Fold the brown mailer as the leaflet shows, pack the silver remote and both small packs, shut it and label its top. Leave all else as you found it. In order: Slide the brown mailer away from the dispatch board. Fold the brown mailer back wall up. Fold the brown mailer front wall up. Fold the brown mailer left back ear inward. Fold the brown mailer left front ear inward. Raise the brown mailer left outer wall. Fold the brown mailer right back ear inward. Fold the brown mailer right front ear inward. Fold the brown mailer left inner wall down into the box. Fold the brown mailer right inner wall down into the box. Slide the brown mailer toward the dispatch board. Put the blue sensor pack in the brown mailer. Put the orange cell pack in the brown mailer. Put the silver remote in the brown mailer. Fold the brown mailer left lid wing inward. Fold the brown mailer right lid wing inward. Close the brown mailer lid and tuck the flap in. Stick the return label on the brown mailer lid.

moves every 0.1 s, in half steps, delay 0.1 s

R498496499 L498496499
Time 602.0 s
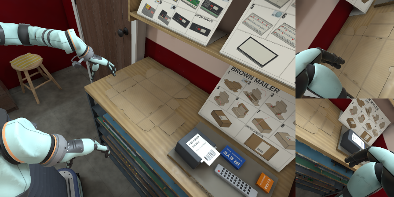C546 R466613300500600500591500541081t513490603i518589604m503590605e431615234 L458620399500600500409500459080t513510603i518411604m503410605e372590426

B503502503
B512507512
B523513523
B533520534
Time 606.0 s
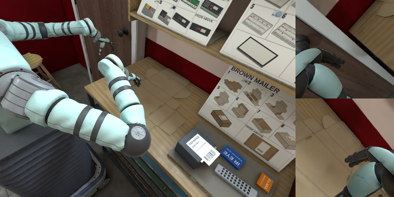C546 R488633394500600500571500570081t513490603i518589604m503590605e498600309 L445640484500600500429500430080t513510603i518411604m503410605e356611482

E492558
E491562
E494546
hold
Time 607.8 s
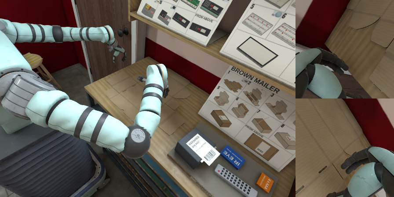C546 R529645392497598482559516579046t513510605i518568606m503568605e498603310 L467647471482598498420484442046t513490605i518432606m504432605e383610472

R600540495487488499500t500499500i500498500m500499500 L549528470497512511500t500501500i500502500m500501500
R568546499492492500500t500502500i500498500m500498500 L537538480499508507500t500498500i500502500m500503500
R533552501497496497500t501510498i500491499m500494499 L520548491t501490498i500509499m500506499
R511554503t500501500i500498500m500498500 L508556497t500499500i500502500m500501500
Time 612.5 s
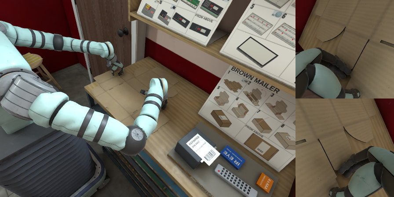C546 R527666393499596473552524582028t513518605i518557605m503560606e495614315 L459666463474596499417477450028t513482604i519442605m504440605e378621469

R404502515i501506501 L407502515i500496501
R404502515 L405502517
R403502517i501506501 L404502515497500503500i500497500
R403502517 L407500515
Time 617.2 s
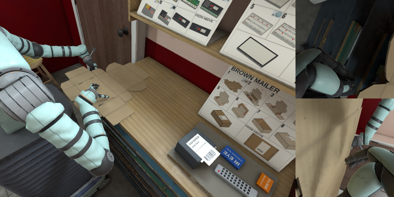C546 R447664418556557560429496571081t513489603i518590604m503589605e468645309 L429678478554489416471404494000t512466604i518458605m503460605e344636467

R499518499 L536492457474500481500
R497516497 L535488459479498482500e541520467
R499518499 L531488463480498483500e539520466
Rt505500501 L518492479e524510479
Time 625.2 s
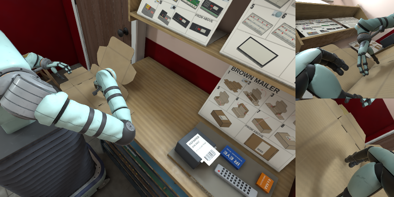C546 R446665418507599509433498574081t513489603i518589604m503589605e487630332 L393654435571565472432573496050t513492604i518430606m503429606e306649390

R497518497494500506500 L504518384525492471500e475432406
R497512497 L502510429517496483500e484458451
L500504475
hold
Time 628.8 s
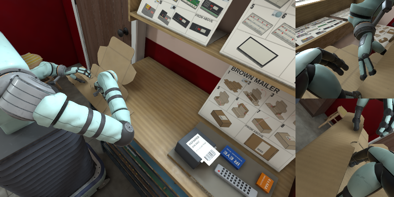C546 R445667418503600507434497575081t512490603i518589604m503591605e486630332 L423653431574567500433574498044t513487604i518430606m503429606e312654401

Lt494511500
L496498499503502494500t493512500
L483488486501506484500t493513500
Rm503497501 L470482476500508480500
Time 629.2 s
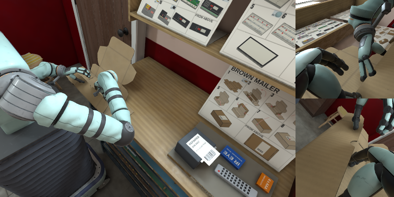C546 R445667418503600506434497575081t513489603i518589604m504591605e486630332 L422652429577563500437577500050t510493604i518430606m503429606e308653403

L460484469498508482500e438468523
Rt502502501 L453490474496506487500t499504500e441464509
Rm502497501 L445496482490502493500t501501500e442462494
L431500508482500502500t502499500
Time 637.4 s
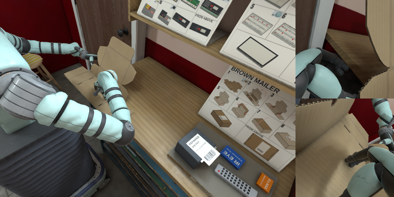C546 R445667418503600506434497575081t513491602i518589604m503589606e486630331 L431664479549542424416500446050t512492604i518430606m503429606e325630470

hold
hold
Rm502491501
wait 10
Rm502492501
hold
Rm502492502
hold
hold
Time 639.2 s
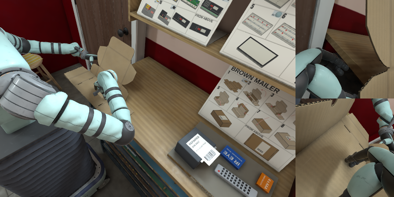C546 R445667418503600506434498575081t513491602i518589604m503590605e486630332 L431664479549542424416500446050t512492604i518430606m503429606e325630470

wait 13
Rt501503500
hold
hold
hold
hold
hold
hold
hold
hold
hold
hold
hold
Rm502491501
hold
hold
hold
hold
hold
Rt500503501
Rm501491502 L497496494497500503500
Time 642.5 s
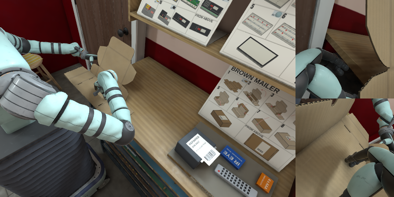C546 R445667418503600506433498575081t513491602i518589604m504590605e486630332 L431664479549542424416500446050t512492604i518430606m503429606e325630470

L490490479492500509500
L484484465486502514500
L485484461483502517500
L491486458482502519500
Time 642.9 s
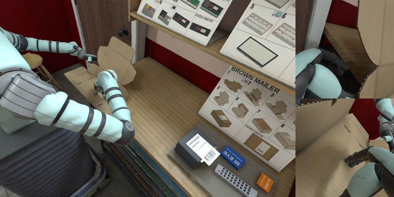C546 R445667418503600506433498575081t513491602i518589604m503589605e486630332 L428662472545539419416487447049t511491604i518430606m503429606e322625473

L499488455482502521500t502501500
L508492455480500523500
L514496457479500521500
Rt501503500m502492503 L515498464483500517500t502502501
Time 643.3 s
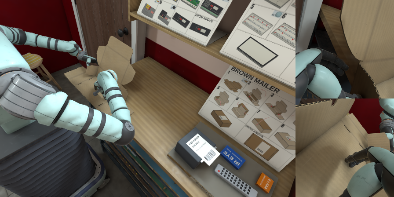C546 R445667418503600506433498575081t513491602i518589604m503589605e486630332 L428660464539534414419468450049t512491604i518430606m503429606e322619476

L508498480490500510500t502502501
hold
hold
hold
hold
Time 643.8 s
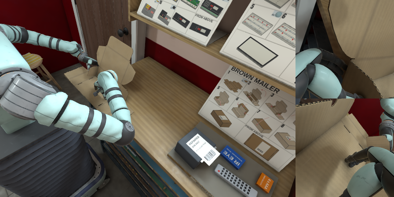C546 R445667418503600506433497575081t513491602i518589604m503590606e486630331 L430660460537530412421460453051t513493605i518430606m503429606e325617478

Rm502492501
Lt501499499
L503498497i500504500m500504500
L510500493500500503500t500494500i500509500m500510500
L517502488499500504500t500488500i500512500m500512500
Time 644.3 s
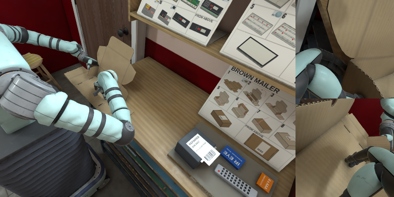C546 R445667418503600506433497575081t513491602i518589604m504589605e486630331 L431661460537530412422459453047t513492604i518433606m503433606e326617479

L518502487497500503500t499488500i500512500m500513500
L518500487497500503500t499495500i500509500
L518502487497500503500t500497499i500502499m500500499
L517502488497500503500
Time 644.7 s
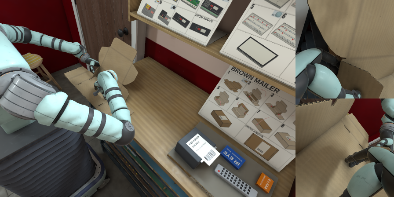C546 R445667418503600506433497575081t513491602i518589604m504589605e486630332 L435661458536529411423456454028t512485605i518444606m503444605e330618479

L515500490497500503500t501492499i500505499m500502499
L511500491
hold
Rm501493502 L503498497t500495499i500504499m500503500
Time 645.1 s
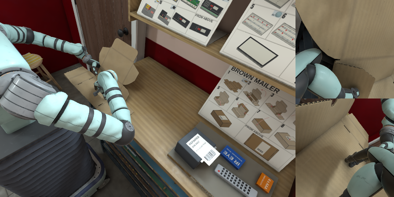C546 R445667418503600506433497575081t513491602i518589604m504589605e486630332 L437662456536528411423455455021t513480604i518446605m503445605e333619479

Lt500494499i500505499m500503500
Lt501493499i499506499m500503500
R500498497500500500500 Lt501492498i499507498m500503499
Lt501492498i499507498m500504499
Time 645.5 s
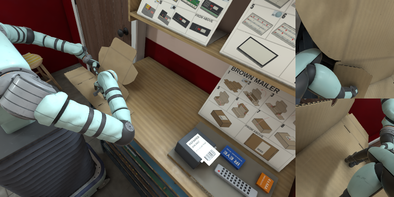C546 R445667418503600506433497575081t513492602i518589604m504588606e486630331 L437662456536528411423455455012t513475603i517450605m503449604e333619479

R500500500t500500501 Lt501492498i500508498m500504499
Rt499497501m500497500 Lt501493498
Rm500498500 Lt500493498i500508497m501503499
Rt499497500m500499499 Lt500494499i500507498m500502500
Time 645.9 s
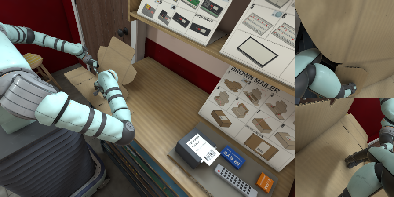C546 R445667418502600507433497575081t513491603i518589604m505586606e486630331 L437662456536528411423455455005t513471602i518453604m503453603e333619479

R500500497m500500499 Lt500497499i500505498
Rm499501500 Lt500498500i500503499m500500501
R501504496m499501500 L499498499t500500501i500502500m500499501
R501512493499500496500m499502500 Lt499502501i500501500
R500514494m499502500 L497496497t499501501i500502500
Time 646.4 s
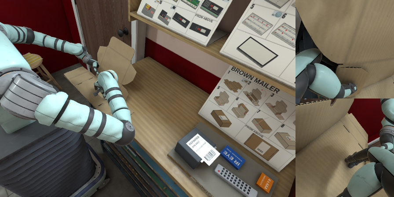C546 R445667418503600507433497575081t512490603i518589604m504587605e486630331 L437662456536528411423455455006t513472604i518453605m503453604e333619479

R501514496t501498499m499502500 Lt499499500i499503499m500501500
Rm500502501
Rt502498499m500503501
Rt503498499 L500500500501500501500t500499500i500502500
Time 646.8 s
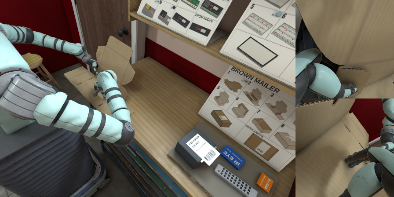C546 R445667418504600507433498574081t511490603i518589604m503588604e486630331 L437662456536528411423455455007t513473604i517453605m503454604e333618479

Rt503499500m500503501 Lm500500501
Rt503500500m500503501 Lt500501500
Rt503501500m500504501 Li500501500
Rt503502500
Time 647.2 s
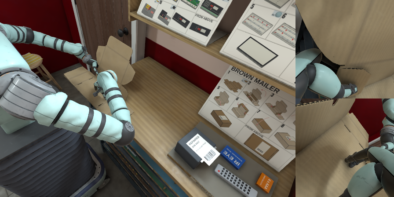C546 R445667418504600507433498574081t512491603i518589604m504588605e486630331 L437662456535529411423454455008t513474604i518453605m503454605e333618480

Rt504502501
Rt504503501m499504501
Rt504504502
Rt504505502m499504501
L500498497
hold
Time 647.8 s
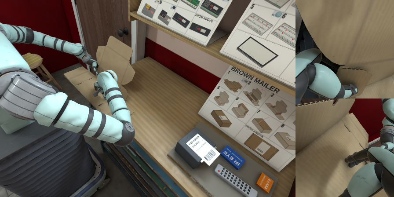C546 R445667417504600507433498574081t512492603i518589604m504589606e486630331 L437662456535529411423454455009t513475604i518453605m503454605e333618479

Rt505504500m499505500
Rt505503500
Rt505502500
Rt505501500
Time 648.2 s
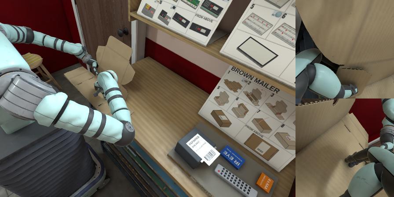C546 R446667417504600507433498574081t513492603i518589604m504590606e486630331 L437662456535529411423454455009t513475604i518453605m503454605e333618480

Rt505502500
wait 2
Li500500499
Rm498504499 L499498501t500499500i500501500
L497498503t500501500i500499500m500499500
L496498504t500502500i500498500m500498500
L496498504t500503500i500498500m500497500
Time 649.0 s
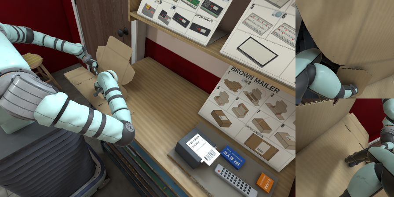C546 R446667417505600506433498574081t513492603i518589604m503591605e486630331 L437662456535529411423454455010t513476605i518452606m503453605e332618479

L494498506t500503500i500497500m500497500
Rt506502501 L482496519t500506500i500491500m500491500
Rm499502501 L468496533t500512499i500483499m500486500
L458498540t500519499i500481499m500485500
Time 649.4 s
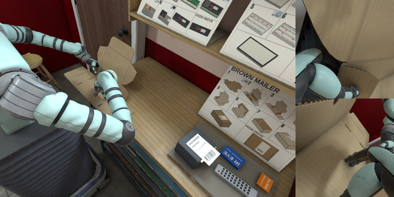C546 R446667417505600506433499574081t513492603i518589604m503591604e486630332 L433662459536529411424454454021t513481605i518446606m503447605e329618479

L451496542501500499500t500513500m500485500
L435494532514496489500t500506500i500493500m500490500
L420494519529492476500t500498500
L411494511538490470500
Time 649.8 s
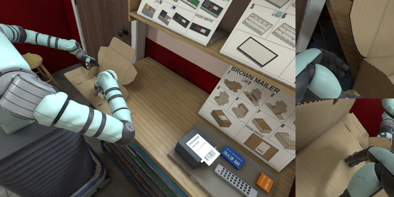C546 R446667418504600506433498574081t513491603i518589604m503590605e486630331 L423661467538532413423459451051t513495604i518430605m503432606e320616477

L407494504541490470500
Rm499502501 L405494486534490474500
L406496464525488480500
L413496440514488489500
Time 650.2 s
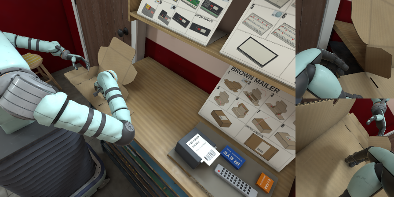C546 R445667417504600507433498574081t513491603i518589604m503590605e486630331 L403661468552546428422492438050t513492604i518429605m503430605e296617463

L418494418504490496500
L420494408501490499500e423468408
L425494408500490500500
L448494410499490501500
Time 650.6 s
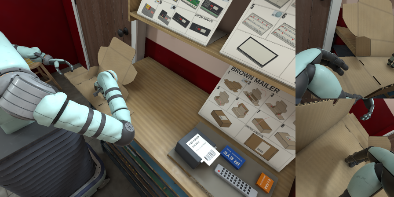C546 R445667417504600507433498574081t513491603i518589604m503590605e487630331 L382660449561549438428500430050t513492604i518429605m503430605e274610438

L475496417499492499500
Rm500502500 L515500436
Rt507503500 L545504463500500497500
L548504499504500496500
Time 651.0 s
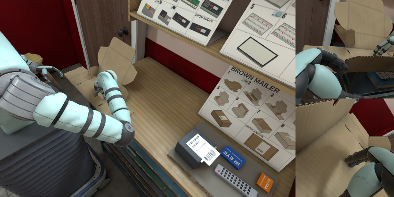C546 R445667417505600507433498574081t512492603i518589604m502591605e487630331 L380660434564548441432501427050t513492604i518429605m503430605e273610435

L543504525507500493500
Rm500501501 L540504531508502491500
L538502526510502490500
Rm500500501 L541498515511500489500
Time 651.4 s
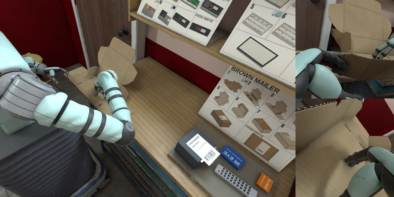C546 R446667417505600506433498574081t513492603i518589604m503591605e487630331 L389662437567548443432508427050t513492604i518430605m503430605e277615440

L547496501514498486500
L548496488515500484500
Rm500500501 L544498481514500486500i500497500
L527498487508500491500
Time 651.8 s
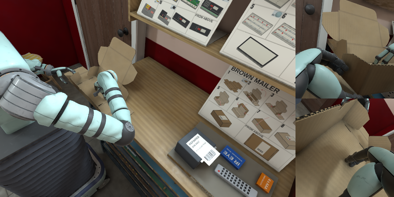C546 R446667417504600507433498574081t514492602i518589604m503591605e487630331 L399661438572546448433522429049t513492604i517431605m503430605e283626438

Rt505503501m500499501 L508498494503500497500
Li501498501
hold
hold
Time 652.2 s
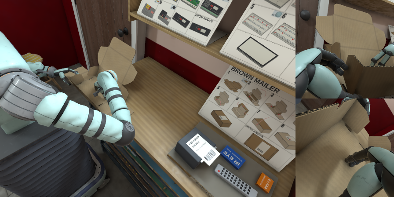C546 R446667417504600507433498574081t514491602i518589604m503590605e487630331 L402661437574545450435528429050t513492604i517428605m503430605e285631435

L500498500
Rm500499501 Li500501500
hold
Rt505503500 Li500502499
Rt504503500 Lt500498500i500498499m500501500
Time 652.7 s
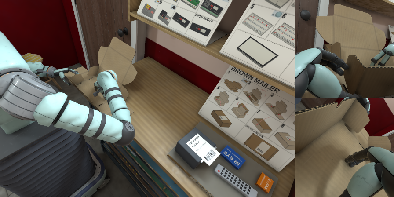C546 R446667418504600507433498574081t514491603i518589604m503590605e487630331 L402661437573545450435527429051t513492604i518428606m503430605e285631435

L503498494t500492501i500504500m500507500
L508500486501500499500t500487500i500509500m500512500
L511500483i500512500m500512500
L511500483501500499500t500489500i500512500m500513500
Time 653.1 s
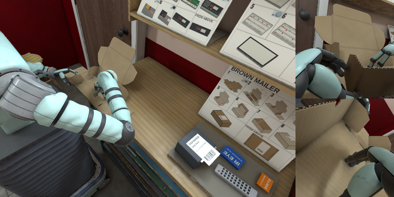C546 R446667417504600507433498574081t513491602i518589604m503591605e487630331 L403661435574545450435528430041t513486605i518430606m503435606e286631436

Rm500498502 L513498481t500502500i500513500m500506500e510504510
Rt504503501 L514498480501500499500t501500500i500507500e511506511
Rm500497502 L513498481t502486496i499507498m500503498e513506513
Rt503503501 L511500483501502499500t501486497e513504513
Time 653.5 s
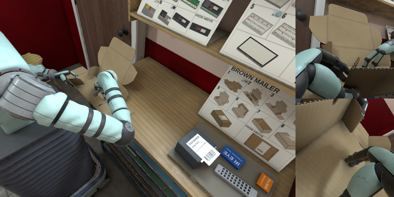C546 R446667417504600507433498574081t513491602i518589604m503590605e486630331 L406662431574545451435530430025t512482605i518444606m503446606e288632439

L511500483503502497500i500504498m500504498e513506510
Rm500498501 L513498484i500505499m500503500e513508507
L510498490t501494499i500505499m500503500
Lt501493499i500505499m500503500
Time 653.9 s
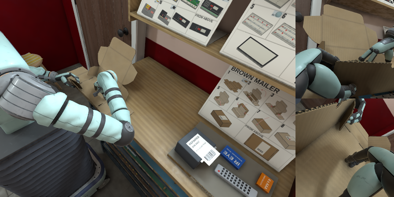C546 R445667417504600507433498574081t513491602i518589604m503590605e486630331 L408662427575545451435532431010t512472603i517448604m503450604e291633441

Rm501498501 Lt502491498i500505499m500504499
L501498499t502490497i500505498m500504499
Lt502490497i500506498m500504499
L503498500t502489496i500507497m500504499
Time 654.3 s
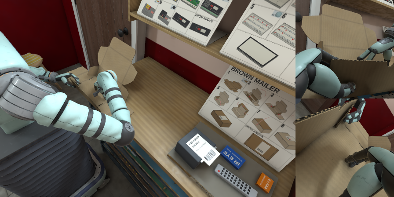C546 R445667417504600507433498574081t513491603i518589604m503590605e486630331 L408662427575545451435531431004t513469603i517451603m503454604e291633441

Lt502488496i500508498
Lt502490497i500504499
Lt501494498i500502500m501502499
Lt501497500i500499501m501501500
Lt501500500i500498501
Lt500501501i500498501m500500501
Lt500502500i500498500m500499500
Li500498500
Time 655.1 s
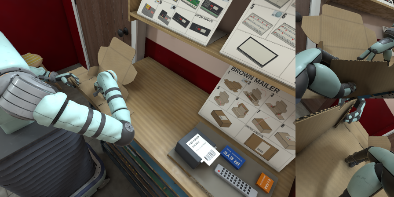C546 R445667417504600507433498574081t513491603i518589604m503590605e486630331 L408662427575545451435532431007t513471604i518450605m504453605e291633441

Lt501500500i500499500m500501500
hold
Rm501497501 Lt500499500i500501500
L499498501m500500499
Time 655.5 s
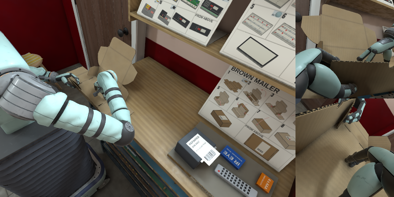C546 R445667417504600507433498574081t513491603i518589604m503590605e486630331 L409662427575545451435532431010t513473604i518448605m504453605e291633441

Lt499500500i500499500m500499500
L500498503t500501500i500498500m500498500
L499498504t500502500i500497500m500498500
L496498504t500503500i500497500m500497500
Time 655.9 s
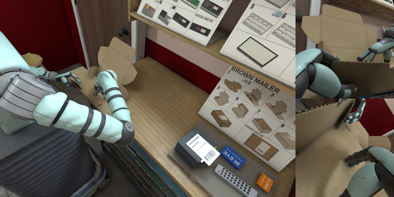C546 R445667417504600507433498574081t513491603i518589604m503590605e486630331 L408662427575545451435532431011t513474604i518448605m504452605e291633441

L494498506t500505499i500494500m500493499
L485496519t500512499i500489500m500488499
L471496533t500519499i500485500m500481499
L458498540t500514500i500488500m500485500e472516386
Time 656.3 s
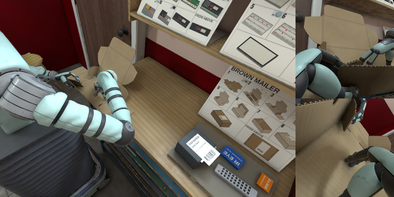C546 R445667418504600506433498574081t514491603i518589604m504590605e486630331 L406662430575545451435532431024t513480604i518442605m504445604e288633437

L452498543501500501500t500506501m500491501
L459496536511510503500i500498501
L469496526521524507500
Rm501496502 L472496520527532510500i500501500
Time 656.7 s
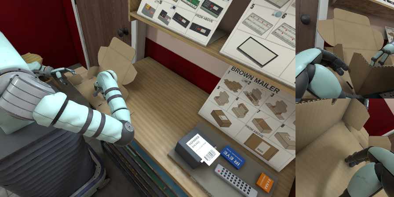C546 R445667417505600507433498574081t513491603i518589604m503590605e486630331 L396661439571549449430534437049t513492604i518430605m504430605e282632424

L473496519530534510500
L472496517528534511500
L470496516528532511500
L473498516527532510500
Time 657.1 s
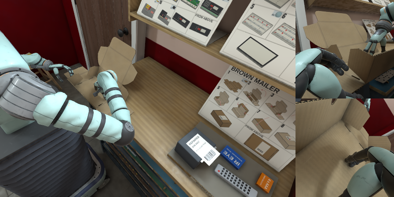C546 R445667418504600507433498574081t513491603i518589604m503590605e486630331 L390661442555564446416539461048t513491605i518431605m504430605e281627432

L475500514527532510500
L475506514527526501500
L476512513525516491500
L479520510522502480500
